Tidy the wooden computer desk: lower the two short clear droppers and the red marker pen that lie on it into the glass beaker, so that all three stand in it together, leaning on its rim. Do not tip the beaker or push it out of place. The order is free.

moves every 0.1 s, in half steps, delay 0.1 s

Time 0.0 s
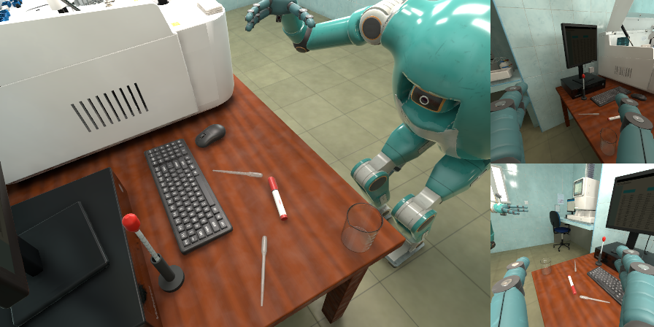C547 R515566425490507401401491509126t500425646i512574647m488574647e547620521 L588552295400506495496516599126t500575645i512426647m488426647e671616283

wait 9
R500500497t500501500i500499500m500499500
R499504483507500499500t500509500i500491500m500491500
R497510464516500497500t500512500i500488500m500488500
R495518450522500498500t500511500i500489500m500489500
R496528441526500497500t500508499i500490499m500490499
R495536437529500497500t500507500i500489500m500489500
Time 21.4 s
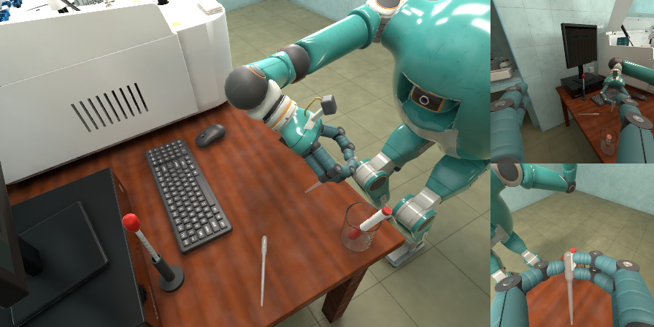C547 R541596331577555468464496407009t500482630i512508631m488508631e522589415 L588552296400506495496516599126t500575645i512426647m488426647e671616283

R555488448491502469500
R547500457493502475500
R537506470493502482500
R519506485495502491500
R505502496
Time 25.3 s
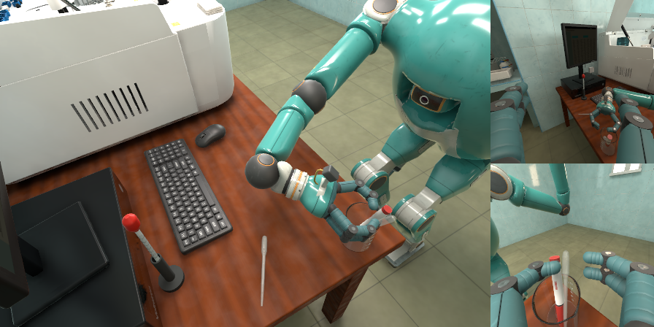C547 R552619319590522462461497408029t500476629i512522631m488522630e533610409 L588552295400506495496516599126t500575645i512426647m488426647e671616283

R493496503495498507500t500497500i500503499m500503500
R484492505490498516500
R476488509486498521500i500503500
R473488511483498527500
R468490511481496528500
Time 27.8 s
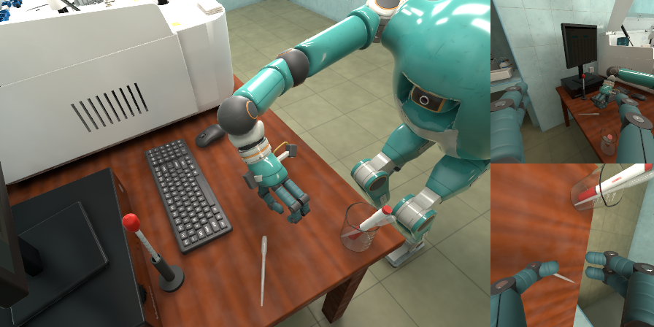C547 R511626328537585462555447436035t500474629i512525631m488525630e522591417 L588552295400506495496516599126t500575645i512426647m488426647e671616283

R473520501498480530500
R473522501498480530500
R474522503500478528500
R477524503501478527500
R477524503503480529500
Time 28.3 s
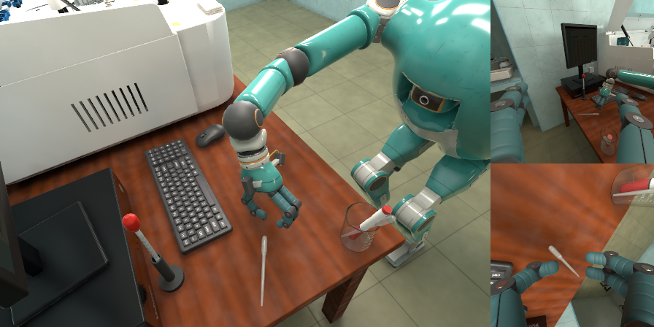C547 R503633329518592466581467452035t500474629i512525631m488525630e521591417 L587552296400506495496516599126t500575645i512426647m488426647e671616283

R477524503501480527500
R481524502503480523500
R487520503504484520500
R490514500503490516500
R493508501501494507500
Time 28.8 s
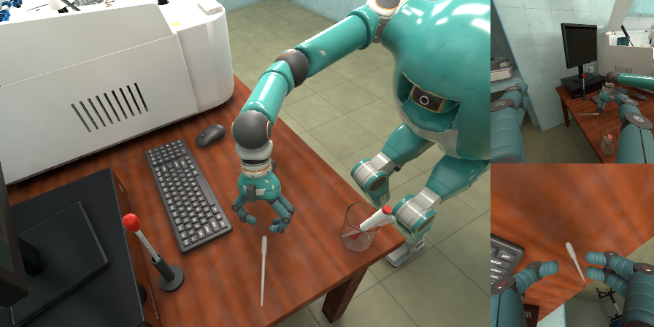C547 R498639330503595470593487466035t500474629i512525631m488525630e521592417 L587552295400506495496516599126t500575645i512426647m488426647e671616283

R498504501501498502500
hold
hold
R502512493
R504526486
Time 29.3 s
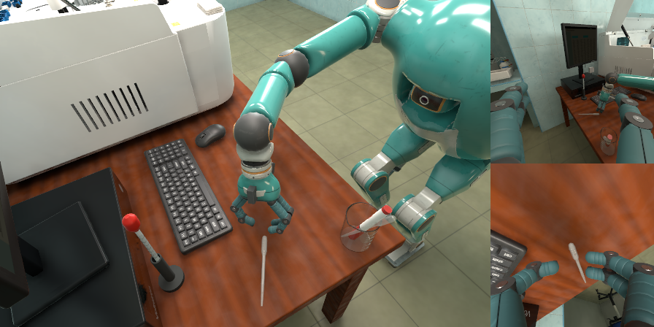C547 R497640330500596471594490469035t500474629i512525631m488525630e521592417 L588552296400506495496516599126t500575645i512426647m488426647e671616283

R505538483500498500500
R503542485
R503538487
R501530489
R501522492
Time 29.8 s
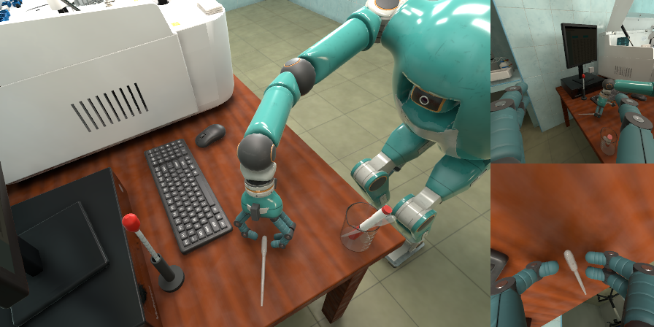C547 R498649326501596471595490469035t500474629i512525631m488525630e525596413 L587552295400506495496516599126t500575645i512426647m488426647e671616283

R499516496
R499510498
R500504500
Rt500499501
hold
Rt500505501i500496500m500496500
Ri500495500m500495500
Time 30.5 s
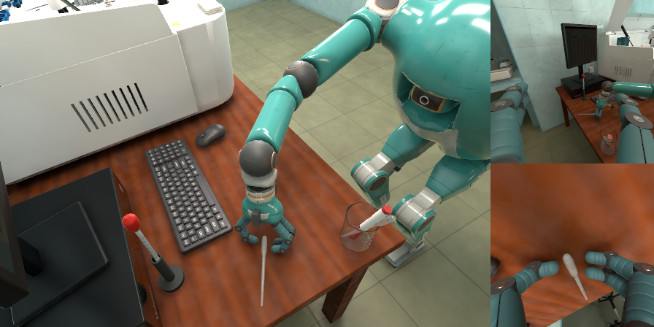C547 R498653325500596471595490469035t500474629i512525631m488525630e527597411 L588552296400506495496516599126t500575645i512426647m488426647e671616283

hold
Ri500495500m500495500
Ri500495500m500495500
Rt500502500i500495500m500495500
Rt500503500i500495500m500495500
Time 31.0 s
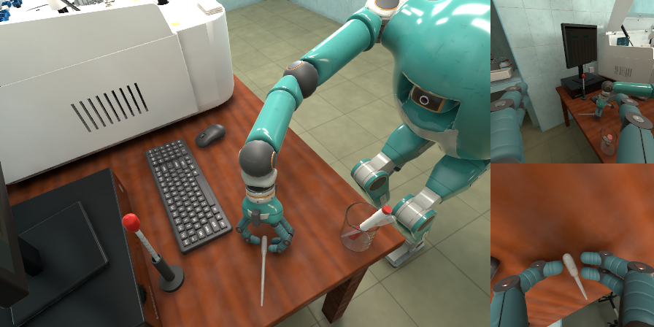C547 R498653325500596471595490469022t500479629i512518630m488518630e527597411 L588552296400506495496516599126t500575645i512426647m488426647e671616283

Ri500495500m500495500
Rt500503500m500495500
Rt500504500i500496500m500495500
Ri500496500m500495500
Rt500504500i500496501m500495500
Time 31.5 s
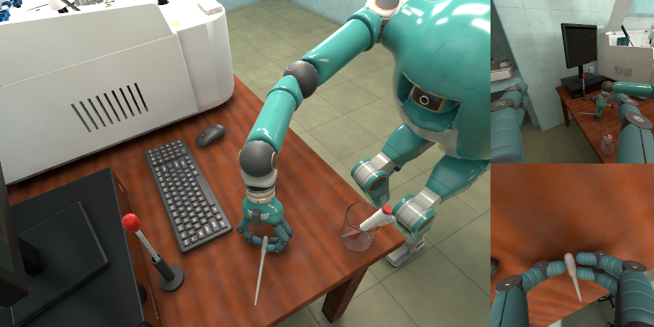C547 R498653325501596471595490469012t500483629i512513630m488511630e527597411 L588552296400506495496516599126t500575645i512426647m488426647e671616283

Rt500499500i500496501m500495500
Rt500501500i500500501m500500499
R498504501t500503498i500499499m500499498
Ri500500499
Rt500505498i500498499m500497499
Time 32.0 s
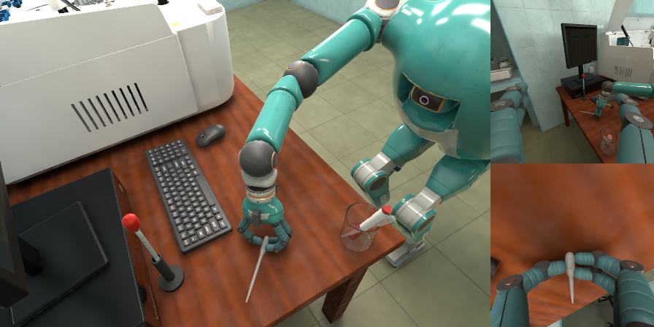C547 R498653325501596471595490469009t500484629i512511630m488509630e527597411 L588552296400506495496516599126t500575645i512426647m488426647e671616283

hold
Rt500503499
hold
hold
R500494500499504496500
R501482502498508491500
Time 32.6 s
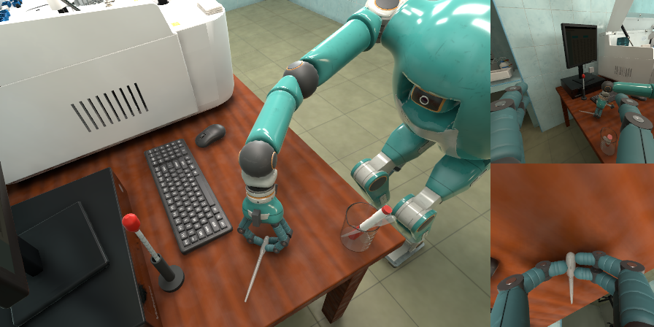C547 R498653325501596471595490469008t500485629i512511629m488509631e527597411 L588552296400506495496516599126t500575645i512426647m488426647e671616283

R506466501499514486500
R510458502498518481500t500502500i500498500m500498499
R517452502498522478500e491476505
R521448504500524474500t500502499
R525444503501526473500i500498499
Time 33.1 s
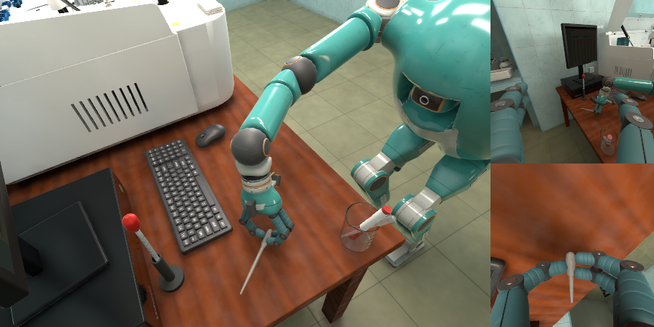C547 R500644325510594468587476456009t500485630i512511630m488509631e525594412 L588552295400506495496516599126t500575645i512426647m488426647e671616283

R528446503503526472500
R531448503503524472500
R532450505503524472500
R535452505504524473500
R535452505506524472500
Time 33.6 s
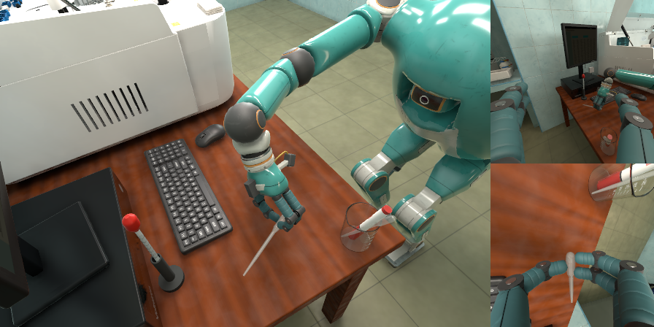C547 R508630326525591466567459438008t500485629i512511631m488509631e524589413 L588552295400506495496516599126t500575645i512426647m488426647e671616283

R537454504507524471500
R538454503507524471500
R539456504509522472500
R541456506510522471500
R541458503512522470500
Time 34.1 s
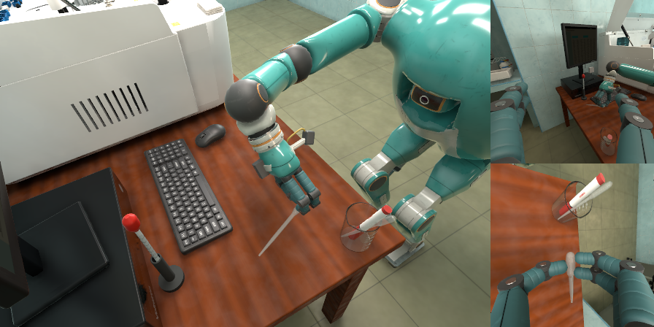C547 R519616327541584464536449422008t500485629i512511631m488509631e523588415 L588552296400506495496516599126t500575645i512426647m488426647e671616283

R542460505512520470500e495494504
R544460503513520472500
R544460503513520472500
R547462504515520470500
R547464504516518472500
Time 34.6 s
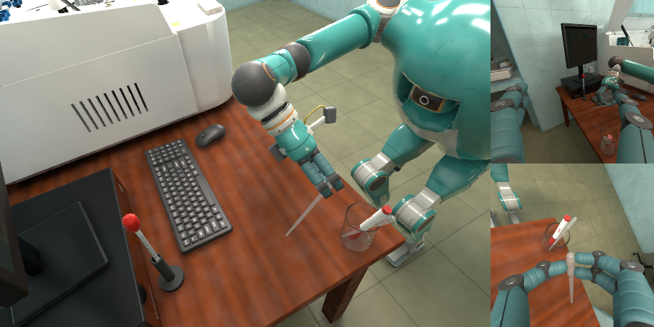C547 R532604328556575464505453412008t500485629i512511631m488509631e522587416 L588552296400506495496516599126t500575645i512426647m488426647e671616283

R548466502516518472500
R551470503517518471500
R552474501517516471500
R554478500517514471500
R554486500519514472500
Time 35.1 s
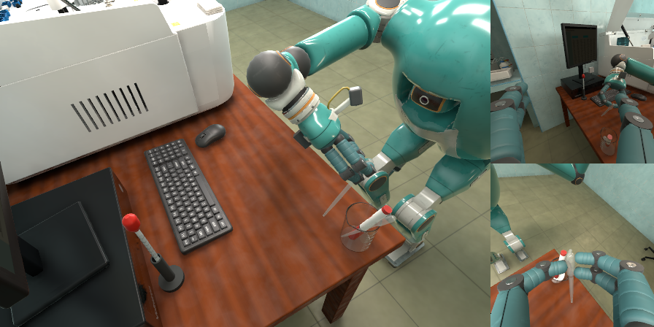C547 R546595329568563464478470407008t500485629i512511631m488509631e522590416 L588552296400506495496516599126t500575645i512426647m488426647e671616283

R550494498518512475500
R540502499515510480500
R529506497512508486500
R516506497505504491500
hold
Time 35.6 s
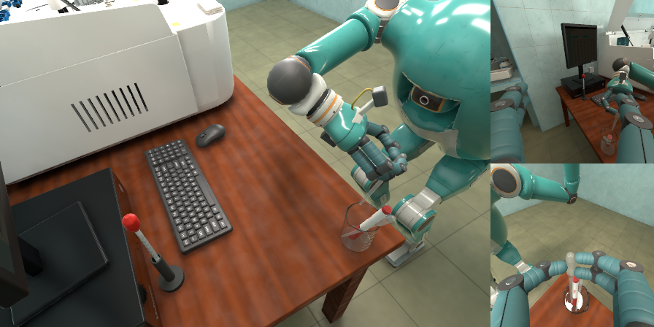C547 R558593329576554465464489407008t500485629i512511631m488509631e523596415 L588552295400506495496516599126t500575645i512426647m488426647e671616283

hold
hold
R495514504499498498500
R489528506i500497498
R487538506499500496500e495522517
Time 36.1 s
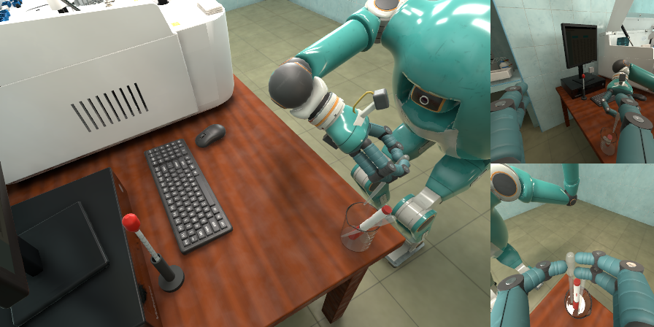C547 R559594328577552464463491407008t500485629i512511631m488509631e523598416 L588552295400506495496516599126t500575645i512426647m488426647e671616283

R488544504499500496500
R489554506499500496500
R491560505497500497500
R493558503
R496552501
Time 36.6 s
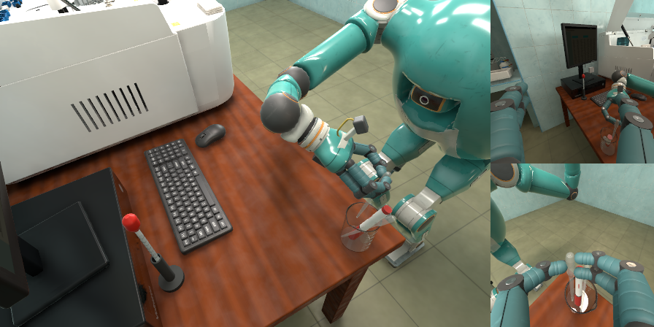C547 R556606330580549464463492407008t500485629i512511630m488509631e523606420 L588552295400506495496516599126t500575645i512426647m488426647e671616283

R498544501
R500536500
R500528500
R500520500
R500510500
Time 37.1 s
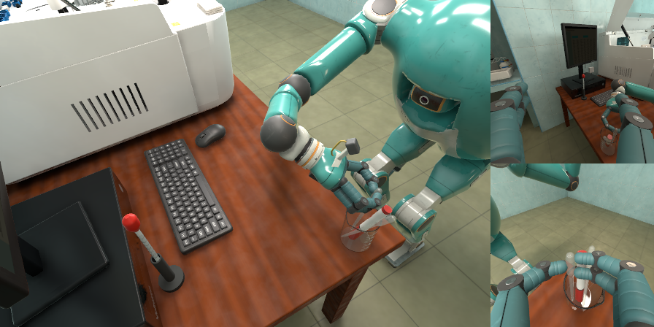C547 R555619330580548464464491407008t500485629i512511630m488509631e525612421 L587552296400506495496516599126t500575645i512426647m488426647e671616283

hold
hold
Rt500501500i500499500m500499500
Rt500500501i500499500m500499500
Rt500498500i500502500m500502500
Rt500497500i500503500m500503500
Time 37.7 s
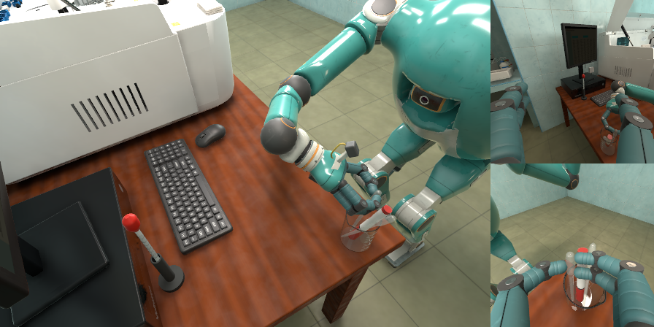C547 R555620330580548464464491407009t500484630i512511630m488509631e525613422 L588552296400506495496516599126t500575645i512426647m488426647e671616283

Rt500496499i500504500m500505500
Rt500492500i500508500m500511500
Rt500494500i500509500m500511500
hold
hold
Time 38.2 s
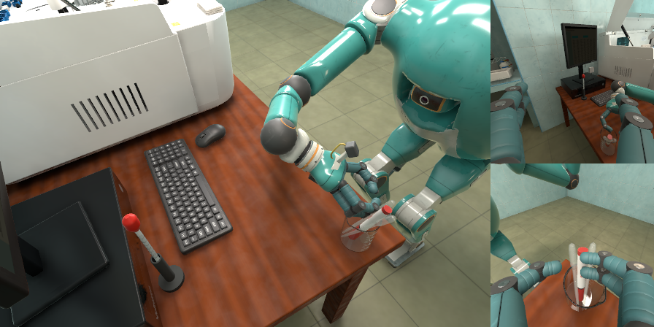C547 R555620330580548464464491407026t500477630i512519630m488520631e525613422 L588552295400506495496516599126t500575645i512426647m488426647e671616283

hold
hold
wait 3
R479496509t500493500i500508501m500507500
R457488520t500488505i500516509m500516508
R437480527501500502500t500485510i500514510m500514509
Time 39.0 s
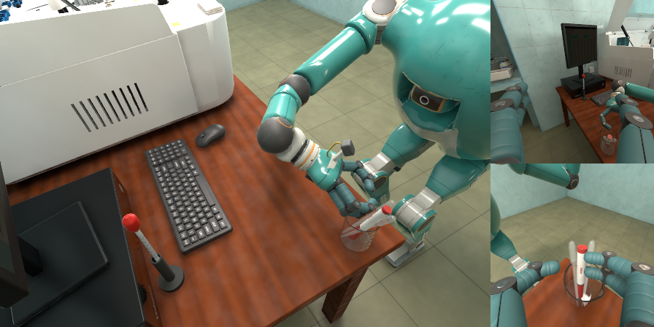C547 R553620331580548464464491407031t500475630i512523630m488523631e524613422 L588552295400506495496516599126t500575645i512426647m488426647e671616283

R428472532502500506500t500488510m500509508
R424460536503500507500i500506505m500506505
R425450535503500507500i500504503m500504503
R431446530503500507500
R443448525503500507500
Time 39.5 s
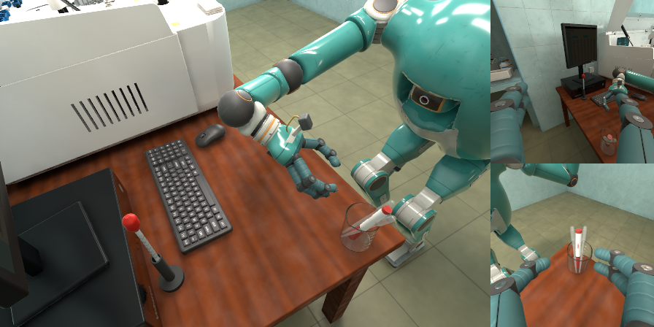C547 R532609341577553465464492407065t500459641i512540642m488540642e519602425 L587552296400506495496516599126t500575645i512426647m488426647e671616283

R458454518502500506500
R472464513501500504500t500500501
R485480507t500499500
R494494502501500502500
R500500500t500499500
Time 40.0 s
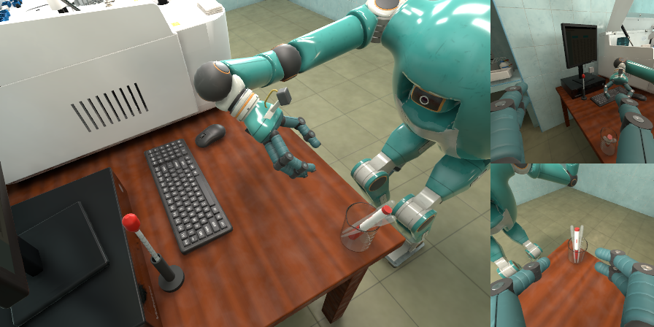C547 R523600345575557466464492407066t500459641i512541642m488541642e517591424 L588552296400506495496516599126t500575645i512426647m488426647e671616283

hold
hold
hold
hold
R500500500
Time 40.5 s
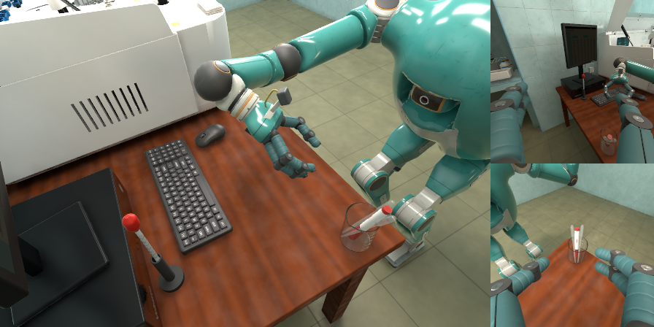C547 R523600345575557466464492407067t500458641i512541642m488541642e517591424 L588552295400506495496516599126t500575645i512426647m488426647e671616283

hold
hold
hold
hold
hold
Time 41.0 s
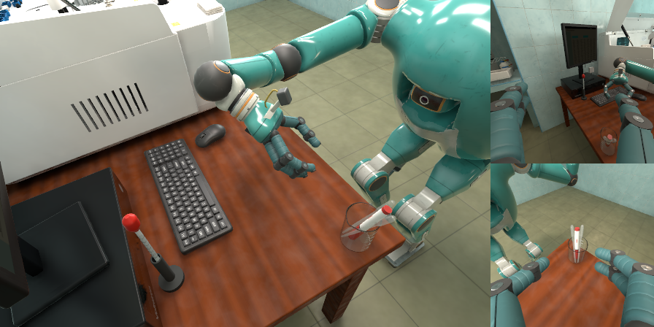C547 R523600345575557466464492407067t500457641i512541642m488541642e517591424 L588552295400506495496516599126t500575645i512426647m488426647e671616283

done
